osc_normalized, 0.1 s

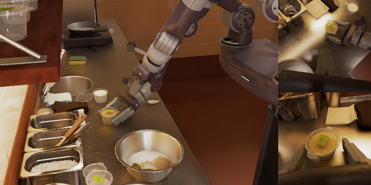R 592 -148 23, 85 28 -45, 31 -95 -1, 86. L 516 -9 206, 35 -40 -85, -76 -65 -1, 0. Camera 697 915 676, -18 -87 -46, -98 21 0

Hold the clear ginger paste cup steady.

[0.000, 0.000, 0.000, 0.000, 0.000, 0.000, -0.66, 0.000, 0.000, 0.000, 0.000, 0.000, 0.000, 1.00]
